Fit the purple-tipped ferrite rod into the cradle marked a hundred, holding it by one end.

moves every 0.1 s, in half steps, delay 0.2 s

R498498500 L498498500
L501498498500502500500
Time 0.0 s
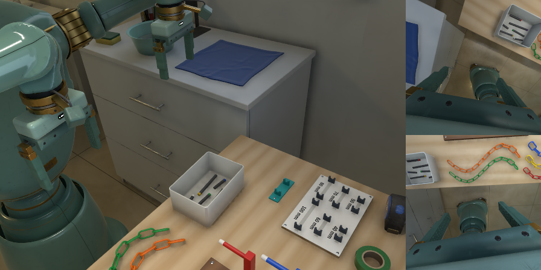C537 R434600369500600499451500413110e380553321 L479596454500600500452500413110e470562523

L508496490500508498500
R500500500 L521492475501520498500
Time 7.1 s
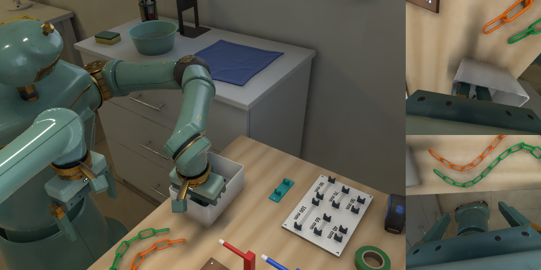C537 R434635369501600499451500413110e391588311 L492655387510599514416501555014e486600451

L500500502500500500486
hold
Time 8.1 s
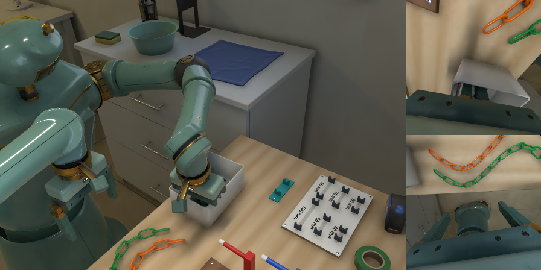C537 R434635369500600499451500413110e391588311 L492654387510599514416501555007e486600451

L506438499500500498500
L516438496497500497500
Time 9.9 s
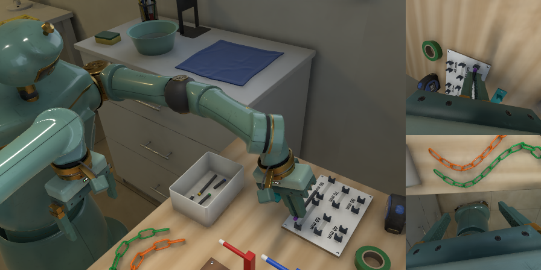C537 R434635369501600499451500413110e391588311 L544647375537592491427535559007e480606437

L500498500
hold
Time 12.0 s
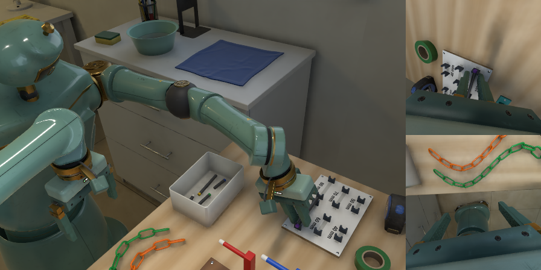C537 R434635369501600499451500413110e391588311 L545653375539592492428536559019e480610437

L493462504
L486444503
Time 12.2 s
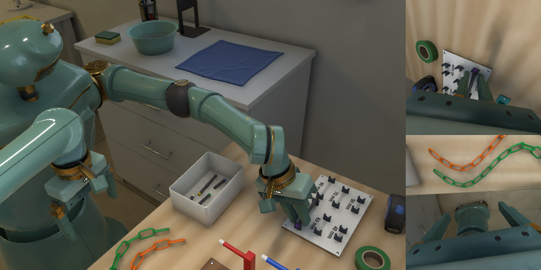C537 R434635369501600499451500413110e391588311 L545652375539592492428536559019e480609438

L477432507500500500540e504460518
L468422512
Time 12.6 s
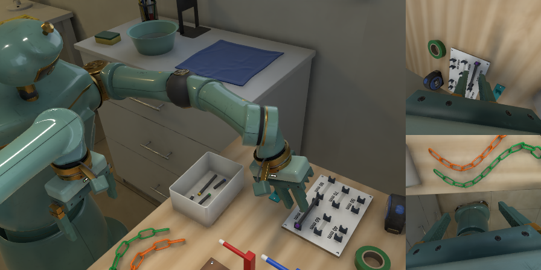C537 R434635369500600499451500413110e391588311 L541640376539592492428536559040e481604440

L458448514500500500540
L466464514500500502516
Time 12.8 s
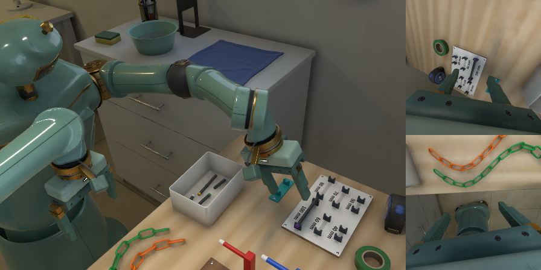C537 R434635369500600499451500413110e391587311 L537632378539592492428536559079e482599444

L478480509
L488492503
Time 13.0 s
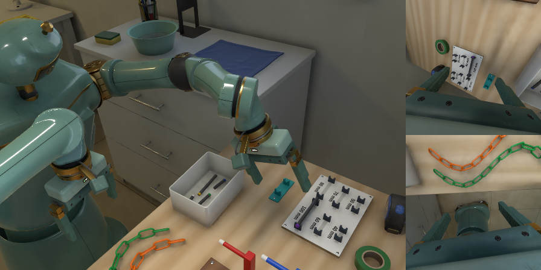C537 R434635369500600499451500413110e391588311 L532627379540591491428537559110e483596447

hold
hold
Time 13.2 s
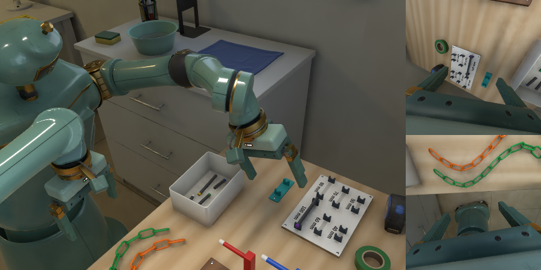C537 R434635369501600499451500413110e391588311 L531625380539592492428536559110e484594449

hold
hold
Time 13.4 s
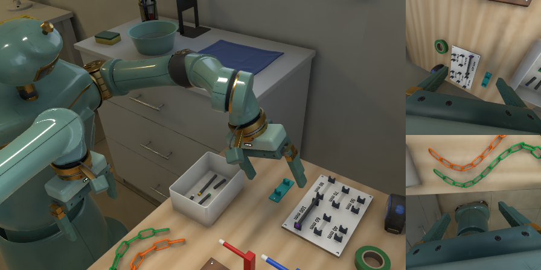C537 R434635369501600499451500413110e391588311 L530625379539592492428536559110e484594449

hold
hold
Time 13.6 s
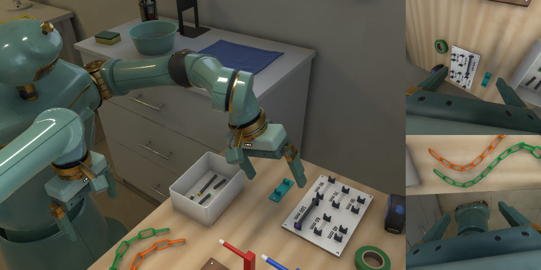C537 R434635369501600499451500413110e391587311 L530625379539592492428536559110e484594448

hold
hold
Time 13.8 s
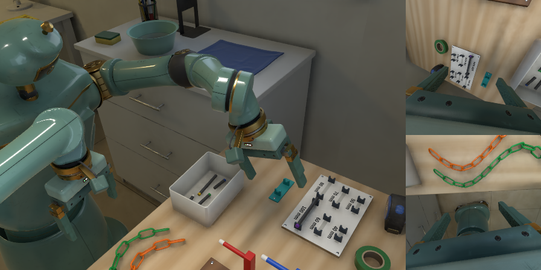C537 R434635369501600499451500413110e391587311 L530625379539592492428536559110e484594448

hold
hold
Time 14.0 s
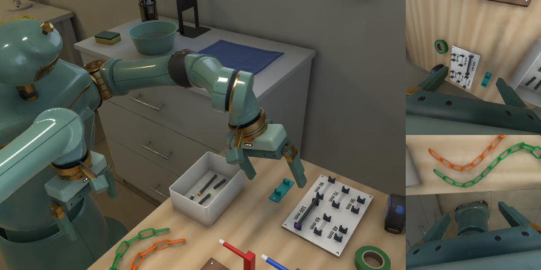C537 R434635369501600499451500413110e391587311 L530625379539592492428536559110e484594448

done
